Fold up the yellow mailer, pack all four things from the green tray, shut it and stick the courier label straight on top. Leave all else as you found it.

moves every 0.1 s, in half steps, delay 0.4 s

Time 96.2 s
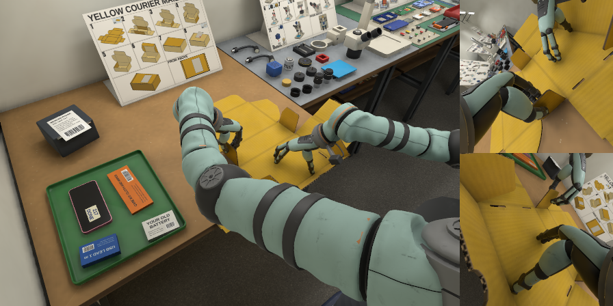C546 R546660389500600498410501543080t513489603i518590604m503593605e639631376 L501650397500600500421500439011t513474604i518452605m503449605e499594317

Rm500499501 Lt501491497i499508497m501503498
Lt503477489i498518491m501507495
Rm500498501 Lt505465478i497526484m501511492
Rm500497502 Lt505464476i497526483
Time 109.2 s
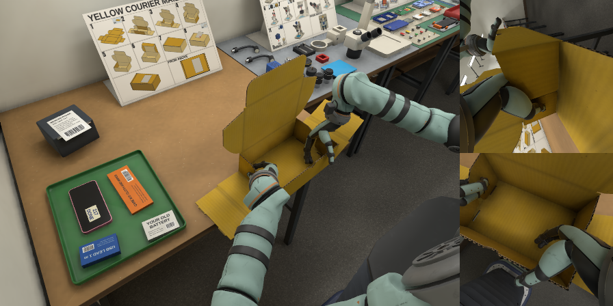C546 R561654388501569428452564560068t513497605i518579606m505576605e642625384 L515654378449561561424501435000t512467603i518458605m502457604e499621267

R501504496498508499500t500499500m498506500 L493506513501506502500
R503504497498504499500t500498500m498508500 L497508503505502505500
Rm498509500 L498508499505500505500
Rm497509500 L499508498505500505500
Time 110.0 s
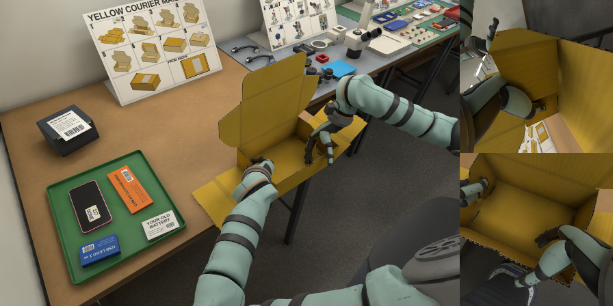C546 R561653388492569428459563565072t513496605i518582606m505578605e643627382 L514654382454557568417501444000t512467603i518458605m502458604e495616271

Rm496514500
hold
R506500500509488506500m496516499
R510492501520474518500m495516499
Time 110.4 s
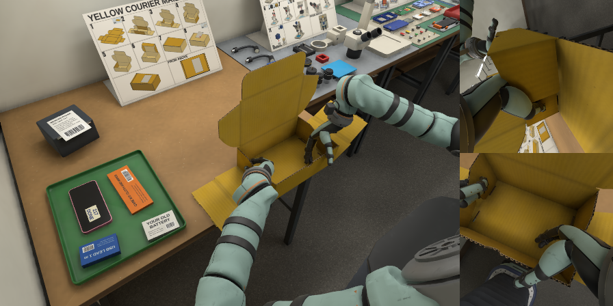C546 R561653388492569428459563565072t513496605i518582606m504578605e643627382 L513654382454556569417501444000t512467603i518458605m502458604e495616271

R513466497527476524500m496516498
R515434490527488524500
R521424491529492522500m502496500e532502498
R528434503538490520500m504490501e535502495
R534452519546486514500m503489501e538500496
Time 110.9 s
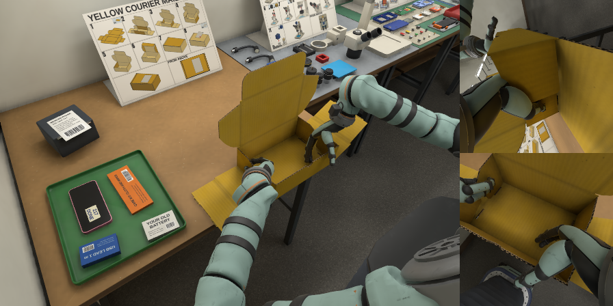C546 R561652388494574433448555566075t513496605i518582606m502584606e645628381 L514654382454556569417501444000t512467603i518458605m502458604e495616271

R536472528551482511500
R536482534551482509500
R538486537552482507500
R538490535553484510500
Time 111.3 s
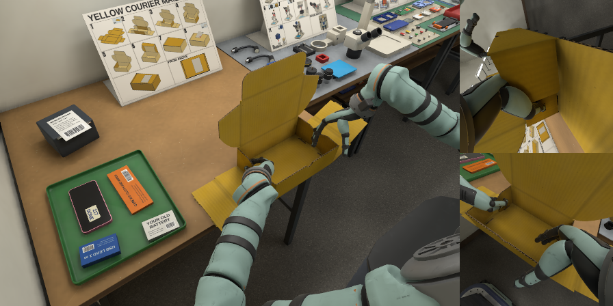C546 R566639388486587453435528571077t513496605i518582606m502589605e652629380 L514654382454556569417501444000t512467603i518458605m502458604e495616271

R542494536553486512500t500501500m500499500
R552504537552494516500t500504501i500498500
R560518539550504522500t499500500i500501500
R566530538546512529500t500503500i500499500m500499500
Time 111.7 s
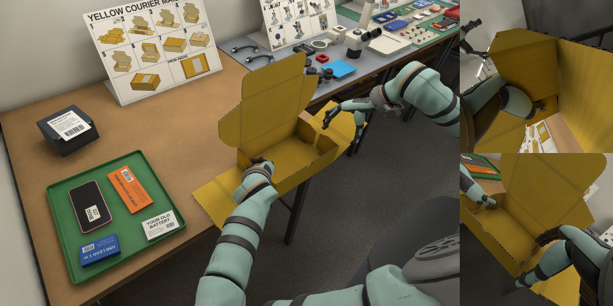C546 R574635397483598487425496566074t513496605i518582606m503583605e663628379 L514654382454556569417501444000t512467603i518458605m502458604e495616271

R571538535541518534500t500513501i500493501m501495500
R552530522529514524500t501525500i499484501m501491500 Lm502513492
R521514506t500498499i500500499m500499500
R504504501504502501500i500505499m500503500
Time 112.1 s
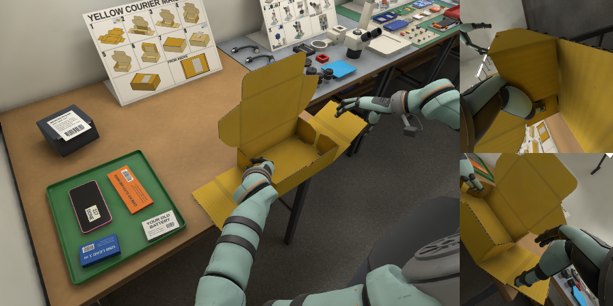C546 R584636406472593524425463554071t513498605i518582606m503582605e683628368 L514654382454556569417501444000t512467603i518458605m502458604e495616271

hold
Rm500502500
R501510502t500497500
R506524508
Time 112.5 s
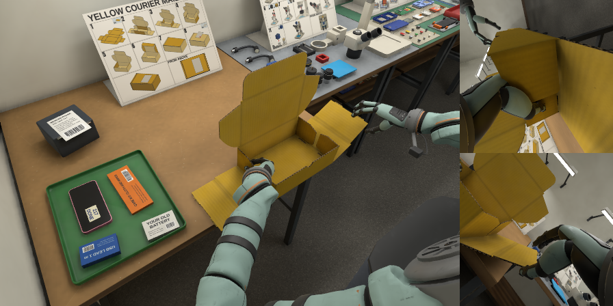C546 R595641412460580545437440550048t513513606i517572607m504576605e693630350 L514654382453555569417501444000t512467603i518458605m503458604e495616271

R500522516500502500500
R488508524
R481498526
R478496527t500499500i500502500m500502500
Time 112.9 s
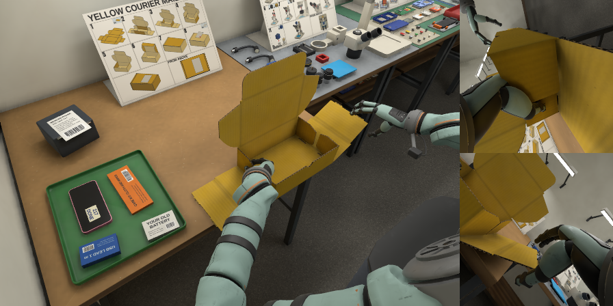C546 R595642413461579546437440550069t513499604i518580606m504581605e692630349 L514654382454556569417501444000t512467603i518458605m504458604e495616271

R476478514501500502500
R471450492505500505500
R466434481507500506500t500497500i500502500m500502500
R464432478507502506500t500498500i500501500
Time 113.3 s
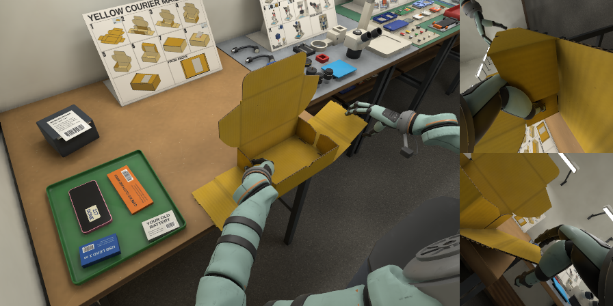C546 R593645417461579546438440550070t513498605i518580606m504580605e690631352 L514654382454556569417501444000t512467603i518458605m504458604e495616271

R461436477508506508500t500495499i500504500m500504500
R455442474507512512500t500498500i500501500m500502500e430534473
R460454473502524517500t500495499i500503500m500504500e411538445
R471468478495534519500t500499500i500501500m500501500e402534424
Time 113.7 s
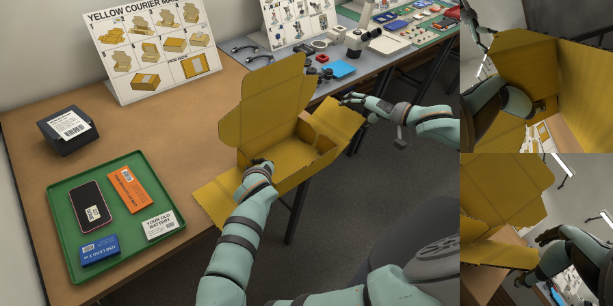C546 R586637418458577549440437549074t513496604i518583605m504582605e684633355 L514654382453556569417501444000t512467603i518458605m504458604e495616271

R483482485486534523500i500501500e421520438
R494496492478532527500t501499500e451510460
R505504497475524531500t501504501i500496500m500496500e480504480
R514508502473516532500t501505501e503500495
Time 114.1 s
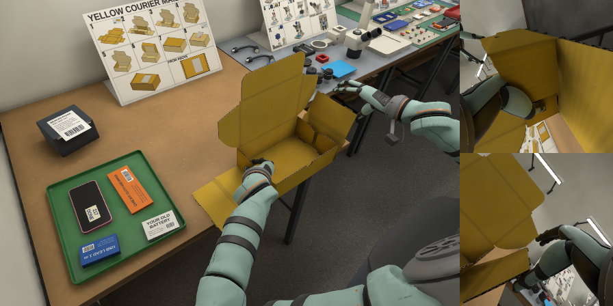C546 R578625414457572555448431550080t512491604i518585605m504585605e669640348 L514654382453556569417501444000t512467603i518458605m504458604e495616271

R516510502469510533500t500511501i500496500m500495500e517498505
R514512502467504531500t500505501i500495500m500495500e525496515
R506512500469490517500t501508500i500495500m500490500e530494535
R499510496473474501500t501508499i500495500m500495500e534490559
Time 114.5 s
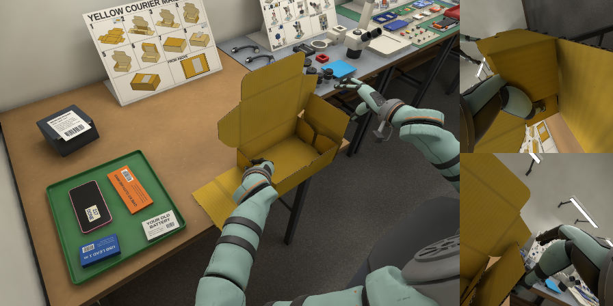C546 R575623411456571555479432571080t512490603i518585605m504586605e657643339 L513654382454556569417501444000t512467603i518458605m504458604e495617271

R491512494484462492500t501509500i500496500m500495500e548480570 Li496526484m501513491
R489516493494454492500t501502500i500496500m500495500
R489520493499452496500t501503500i500495500
R489524495501452496500t501502500i500496500m500495500
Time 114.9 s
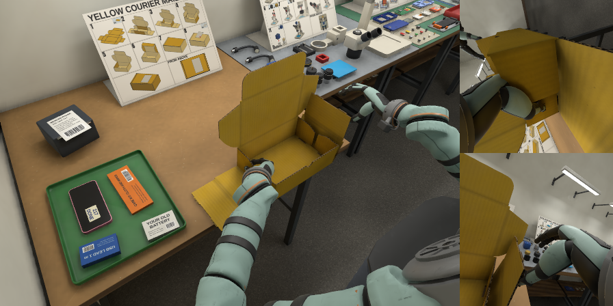C546 R578626411442572538492449586067t512499605i518579606m504579605e662642343 L514654382453555569417501444000t512467603i518458605m504458604e495616271

R488522497507452498500i500496500
R487516501513452499500t500499500i500499500m500499500
R487512503516452500500t500512499i500492500m500496499
R486512505518454501500t501524496i500485498m500492498
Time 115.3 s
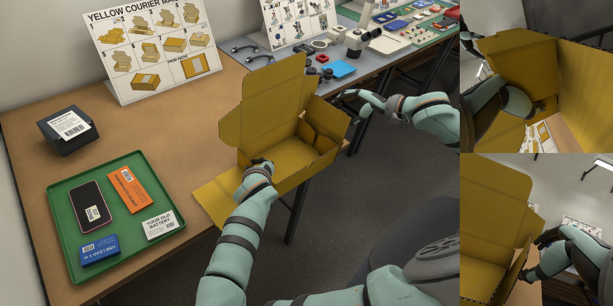C546 R575630408438577513463456582053t512507605i518574605m504572605e675635359 L514654382454555569417501444000t512467603i518458605m503458604e495616271

R486512507520456501500t501521496
R484512506522456504500t500495500i501502500m500500501
R480514507524458504500t499482502i501514501m500507501
R477516508528460505500t499489502i501510502m500502501
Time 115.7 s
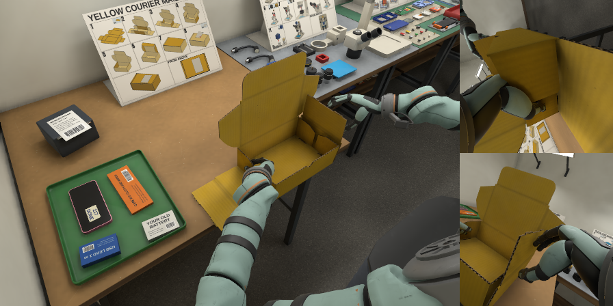C546 R572635408437578497436451559047t513509605i517570605m504569605e685621377 L514654382454555569417501444000t512467603i518458605m503458604e495616271

R476516506530462504500t500492500i501511500m500503500
R472516503533464500500t500499500i501507500m500499500
R469516498536470495500t500495500i500511500m500504500
R470514496540476490500t500499500i500506500m500501500
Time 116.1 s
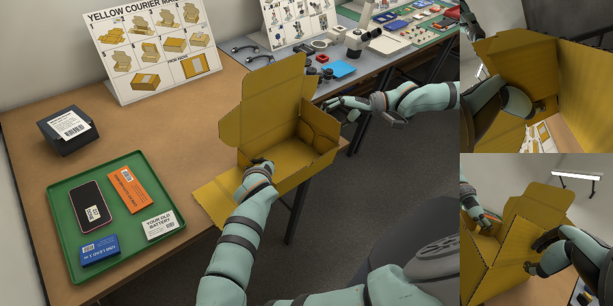C546 R568638409438578490423442527033t513518604i518563605m504566605e682598398 L514654382453555569417501444000t512467603i518458605m503458604e495616270

R474512495542484482500t500498500i500505500m500502500
R479512494543494476500t500501500i500503500m500499500
R483514493542498474500i500495500m500498500
R487514494542498474500t500502500i500493500m500497500
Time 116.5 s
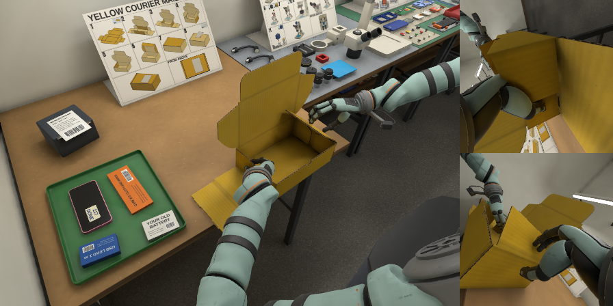C546 R563642411439579493421438493045t513511604i518571605m504568605e669584408 L514654382453555569418501443000t512467603i518458605m503458604e495617270

R490516497540494473500t500501500i500492500m500499500
R494518498536488472500t501508499i500498500m500498500
R497524497530480471500
R501532498521472468500t500508499i500499500m500497500
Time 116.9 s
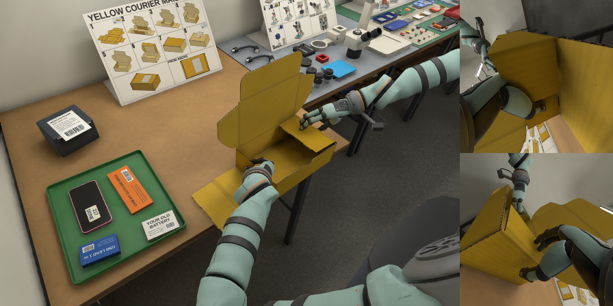C546 R559645411452586516415458470049t513511604i518576605m503568605e663582410 L514654382453555569418501443000t512467603i518458605m503458604e495617270

R506536500505476464500t500504500
R508534502494488461500t500504500i500496500m500496500
R507518506493498471500m500496500
R505502505498500485500t500503500i500497500m500496500
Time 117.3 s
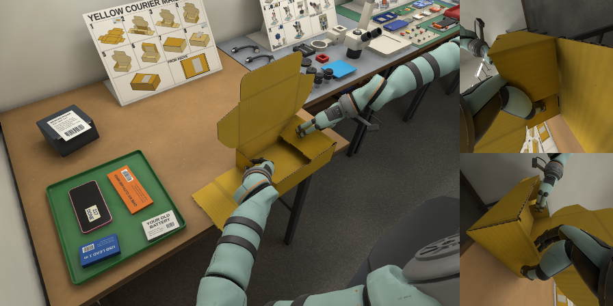C546 R558650411466587536413486453040t513516604i518571605m503567605e654576413 L514654382453555569418501443000t512467603i518458605m503458604e495617270

Rt500503500i500497500m500495500
hold
Ri500497500
hold
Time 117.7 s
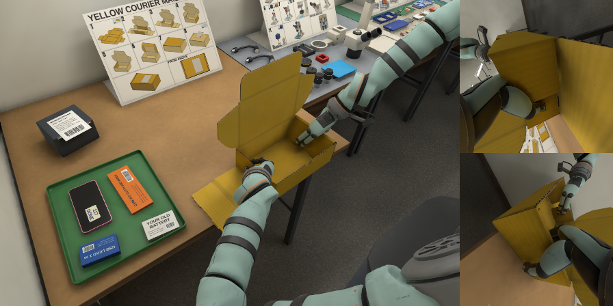C546 R559657412484593533418506443033t513521603i518568605m503565605e631558412 L513654382453555569418501443000t512467603i518458605m503458604e495617270

hold
hold
hold
hold
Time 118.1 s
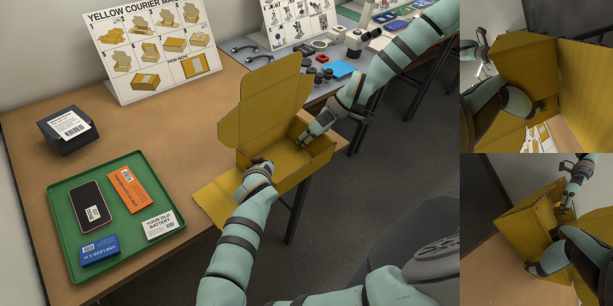C546 R559657412486593533418507443030t513524604i518567605m503565605e629556411 L514654382453555569418501443000t512467603i518458605m503458604e495617270

hold
hold
hold
hold
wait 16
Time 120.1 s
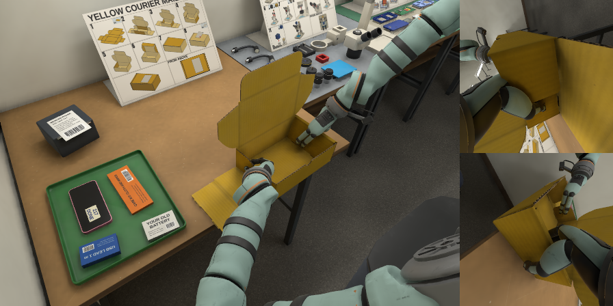C546 R559657412486593533418508443029t513524604i518567605m503565605e628556411 L514654382453555569418501443000t512467603i518458605m503458604e495617270

Lt505466479i496526485
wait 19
R506500502496498507500
R509502504489494518500
R513502507488492522500
R514502508489490524500t500502500i500497500
R511500505491492518500t500505499i500495500m501493499
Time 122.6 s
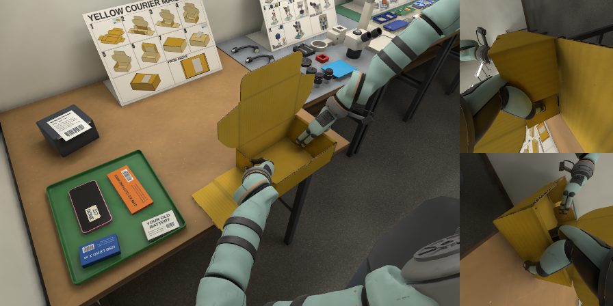C546 R559657412486593533418508443029t513524604i518567605m503565605e628556411 L513654382453555569418501443000t512467603i518458606m503458604e495617270

Rt500505499i500493500
Rt500505498i500492499m500491498
Rt500504499
R503500503t500504499i499492499
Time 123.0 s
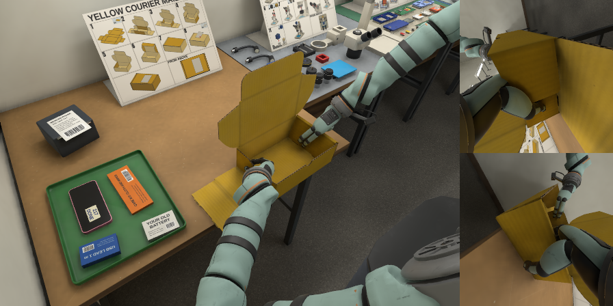C546 R560657413470592524422491438030t513524604i518567605m503565606e637562413 L514654382453555569418501443000t512467603i518458606m503458604e495617270

Rt500504499i499492499m500492498
Rt500505499i499491499
Rt501506498m500491498e516514502
Rt501506498i500490499e528524503
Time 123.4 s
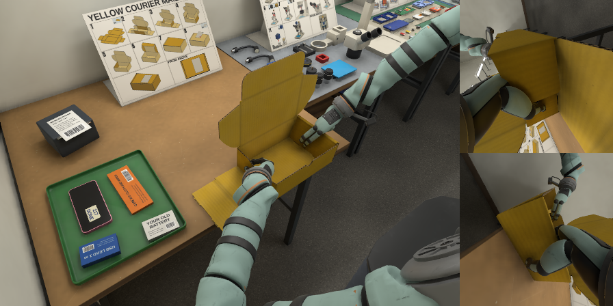C546 R560657413467592522423488437022t514530602i518566605m503564606e638563413 L514654382453556569418501443000t512467603i518458605m503458604e495617270

Rt501510497i500487498m500488498e526528503
Rt501510496m500488497e527524501
Rt501511496i499486497e525524500
Rt501512495i499486497m501488496e523524500 Lt504466479i496525485m502514490
Rt501513495i499485497e523526498
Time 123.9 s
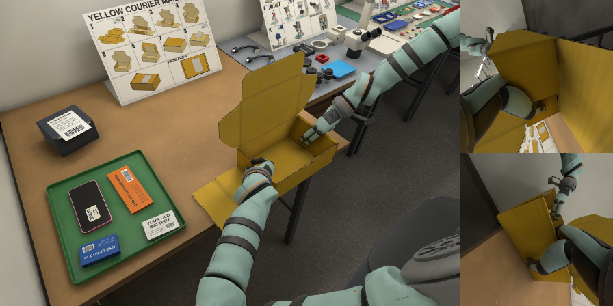C546 R561657413467592522423488437021t513530602i518565605m503564606e640565413 L514654382453556569418501443000t512467603i518458605m503458604e495617270

Rt502514494m501488496e523526498
Rt502515494i500485497e523528498
Rt502516493i500485496m500488496e524532496
Rt502516493i500485496e524536494
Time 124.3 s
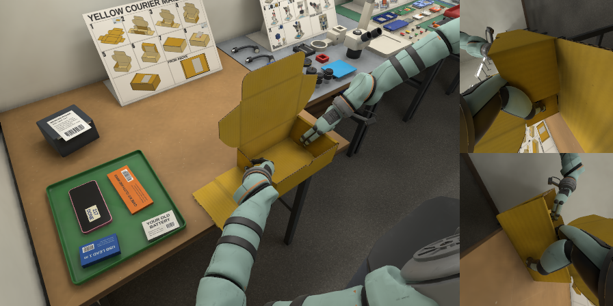C546 R561657413467592522423488437020t513531602i518564605m503563606e645570413 L514654382453556569418501443000t512467603i518458605m503458604e495617270

Rt502517492e527542491
R504498501t502520491i499484496m500487497e530550487
R502498501e531558483
Rt502521489i499483495m500487496e528566479
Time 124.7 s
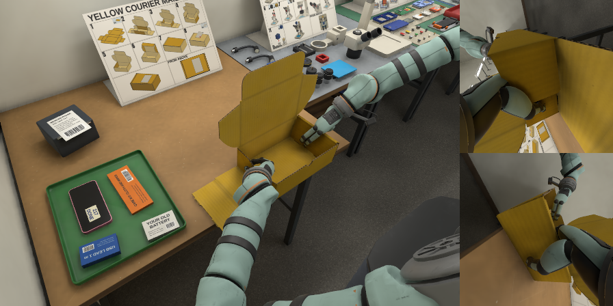C546 R561657413467592522423487437017t513531602i518562605m504561605e649575413 L514654382453556569418501443000t511467603i518458605m503458604e495617270

Rt503524488i499484495m501488496e522558479
R502498501
R500498500t503525487i500485495m501489496
Rt503525486i500486495m500489497
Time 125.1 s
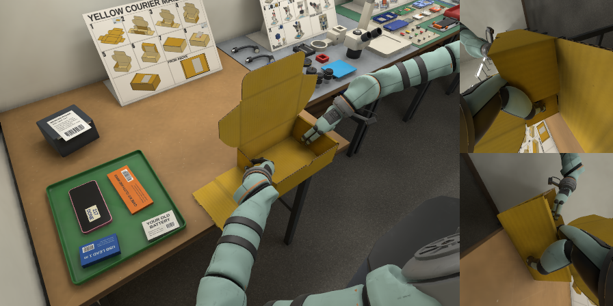C546 R561657413467592522423488437012t513533602i518558604m503557605e655585410 L514654382453555569417501444000t511467603i518458605m503458604e495617270

Rt503523487i500488496
Rt502520489i499490497m500491497
Rt502519491i500491497m500492497
R497498497502500499500t501512495i500496499m500494498
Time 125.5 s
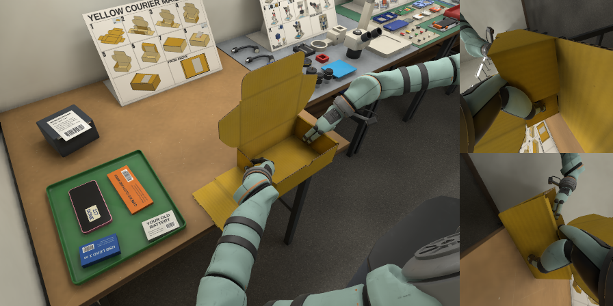C546 R561657413468592522423488437004t514536601i517552603m504553604e658592408 L514654382453555569417501444000t511467603i518458605m503458604e495617270

R494496498505502497500t501509496i500497499m500496498
R492496498505502495500t500504499i500499500m500498500
R493496496503502495500t500501500i499500500m501500500
R491496496503502495500t500500499i500501500m500501500
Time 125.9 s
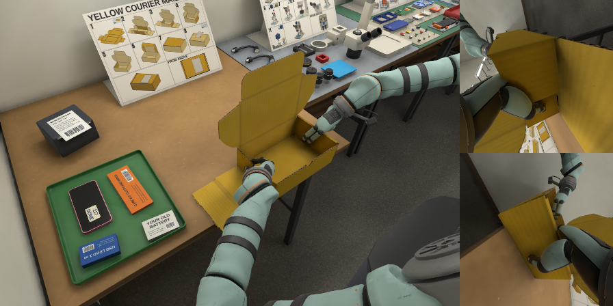C546 R561657413467592522423488437004t513536602i517552604m504552605e658592408 L514654382453555569417501444000t511467603i518458605m503458604e495617270

R491496496505500495500t500500499i500502500m500502500 Lm502513491
R493494496513502499500t500500499i500503500m500503500
R495492495519502505500t500497500i500506501m500506500
R497490495522502510500t500487501i500512501m500509500
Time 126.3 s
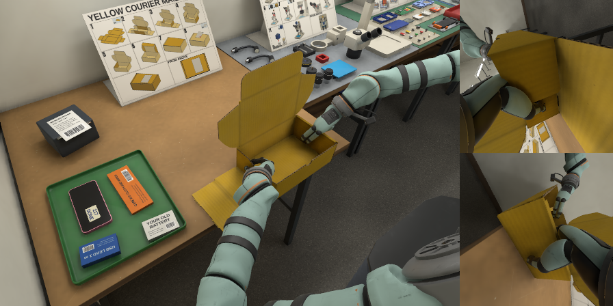C546 R560657413471592525422492438006t513533603i517553604m504553606e656590409 L514654382453555569418501443000t511467603i518458605m503458604e495617270

R497490495524502511500t500483501i500510501
R499494498515502506500t500483501i500506501
R501496498505502503500t500493500i501500500
Rt500499500
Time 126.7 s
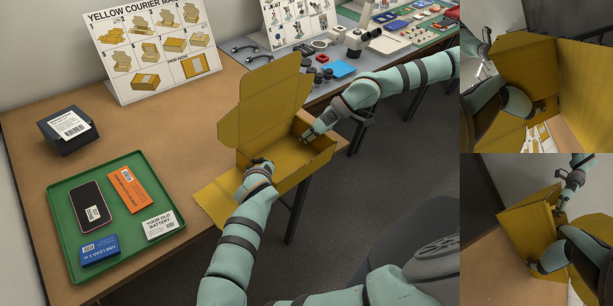C546 R559656413471590534421498439014t513529603i517556604m504556605e655587410 L514654382453555569418501443000t511467603i518458605m503458604e495617270

Rt500505500i500497500m500497500
Rt500506501i500495500m500495500
Rm500495500
Rt500504500i500495500m500494500
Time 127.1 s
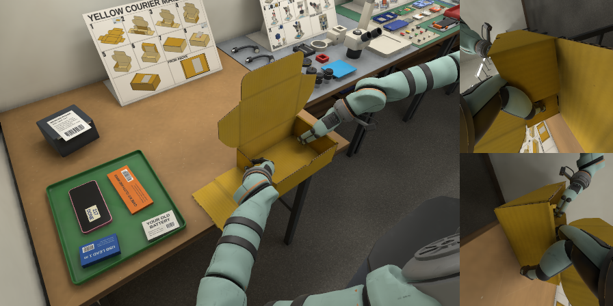C546 R559655413467584544420500440039t513513604i517565606m504563606e658589409 L514654382453555569418501443000t511467603i518458605m503458604e495617270

Rt500505500i500495500m500494500
Rt500506500i500495500m500494500
Ri500495500m500494500
Rt499505500i500495500m500494500
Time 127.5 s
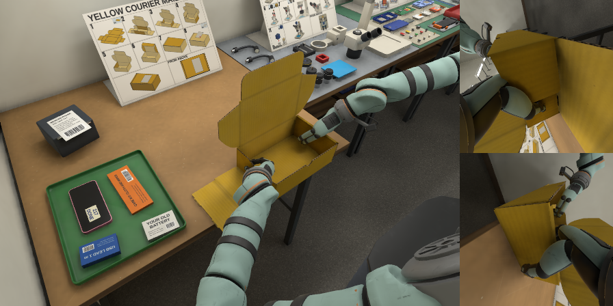C546 R559655413467583544420500440029t513518605i518560605m504559606e658590409 L514654382453555569417501444000t511467603i518458605m503458604e495617270

Rt499505500i500495500m500494500
Rt500506500i500494500m500494500
Rt500501500i500494500m500494500
R499498498i500494500m500498500
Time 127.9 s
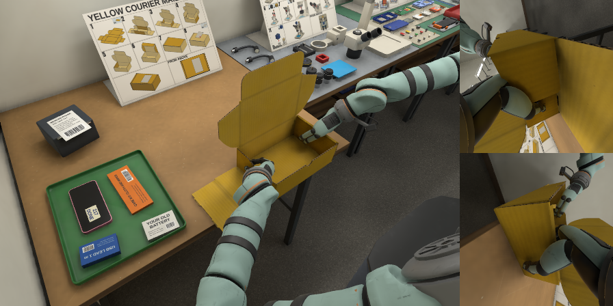C546 R559655413467583544420500440017t513523605i518555605m504552606e658590409 L514654382453555569417501444000t511467603i518458605m503458604e495617270

Rt500500499i500494500m500499499
R506496502497494505500t501510497i500496498m500496498
R511494505494490513500t503526490i499487493m500491495
R509494506497494512500t505538480i498478486m500486492
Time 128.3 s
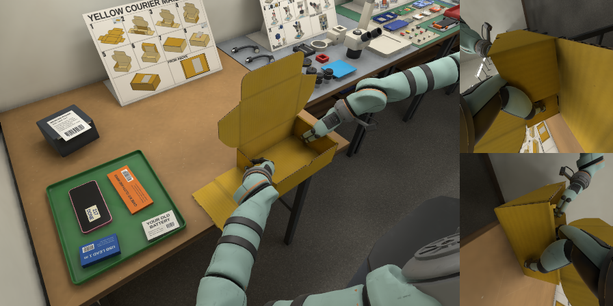C546 R559655413467583544420500440008t513526605i518548606m504547606e658590409 L514654382453555569417501444000t511467603i518458605m503458604e495617270

R505496505499498504500t505539477i497473483m501483490
Rt505536478m500482489
R501496502
hold
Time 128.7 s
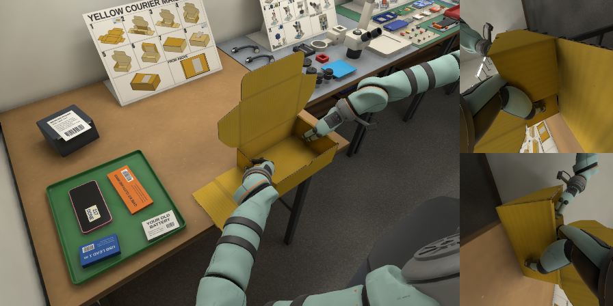C546 R559655413462583541423495437004t513529604i518546606m504546606e659587409 L514654382453555569417501444000t511467603i518458605m503458604e495617270

hold
R501504502509502504500
R501510502520504509500
R501510504524504511500
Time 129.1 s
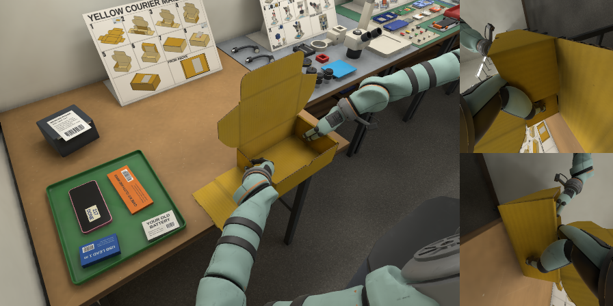C546 R559654413460582540424494436003t513531604i518547605m504547606e659586410 L514654382453555569417501444000t511467603i518458605m503458604e495617270

R502510507522504510500
R502514507514504508500
R502518509509502504500t505537476i498474484m500483490
hold
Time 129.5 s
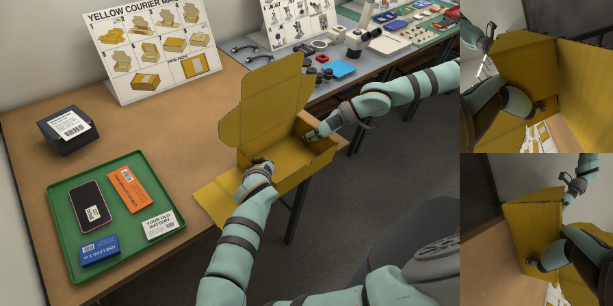C546 R559655414457576548423496436003t513531604i518547605m504547606e661591408 L514654382453555569417501444000t511467603i518458605m503458604e495617270

R502518509t503529484i498480489m500487493
R500518508509502504500t501511496i500493497m501495498
R498520506512504503500t500499500i501500500m501500500 Lt506465478
R498520506512504503500t500499500i500501500m499501500
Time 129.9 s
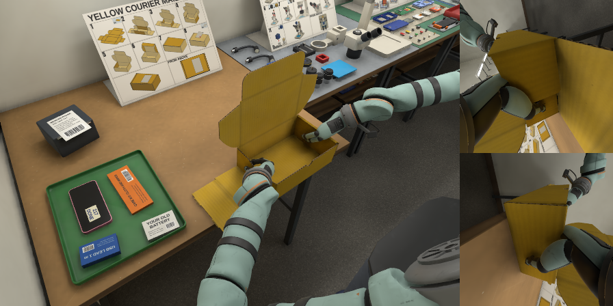C546 R559655414456573553422498438003t514531604i518546605m504547606e664598405 L514654382453555569418501443000t511467603i518458605m503458604e495617271

R498520506510504503500t501499500i500502500m500502500
R498520506510504503500
R500520506510502503500e504536478
R500520506m500501500
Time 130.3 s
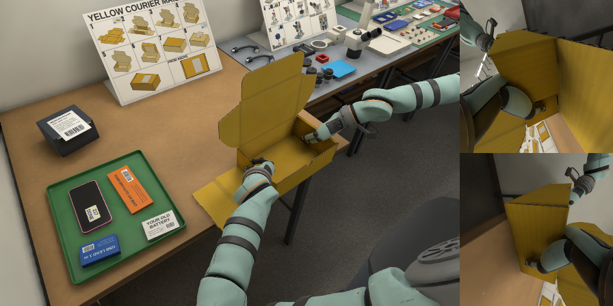C546 R559656414459573555420500440006t513529604i519547605m505547607e664600404 L514654382453555569418501443000t511467603i518458605m503458604e495617271

R502520507505500503500t501502499
hold
hold
Rt501503499
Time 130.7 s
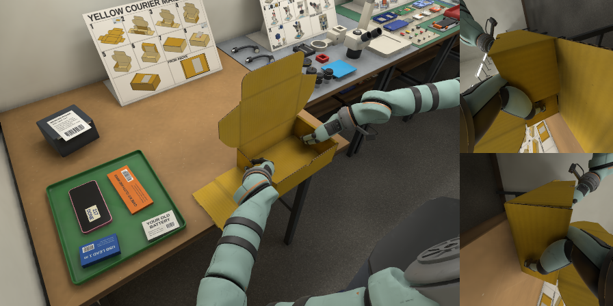C546 R559656414461572557419503442009t513527604i519549605m505549607e663603402 L514654382453555569418501443000t511467603i518458605m503458604e495617271

hold
Rt500504500i499501500m498500499
R501520504
R501524504507500504500i499502500m499501499
R500526506
R500526506i500501500
R500526506
